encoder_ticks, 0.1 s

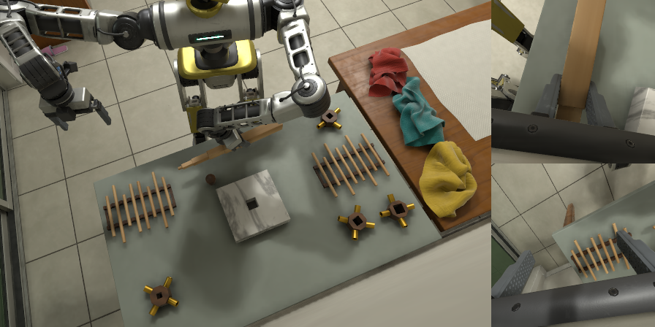R joints 34 104 -15 127 -68 98 -147, 277 -374 251, 0 0 -100, 0 100 0, 110. L joints 91 5 -111 106 98 -96 29, 287 58 58, -14 46 -88, 94 33 3, 32. Torso joints 340. Base. Camera 810 37 1005, -42 2 -91, 12 99 -4
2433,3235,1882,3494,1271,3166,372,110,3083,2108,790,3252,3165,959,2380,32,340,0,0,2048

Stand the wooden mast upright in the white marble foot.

2431,3234,1887,3492,1272,3170,372,110,3144,2132,805,3284,3171,974,2511,0,338,0,0,2048
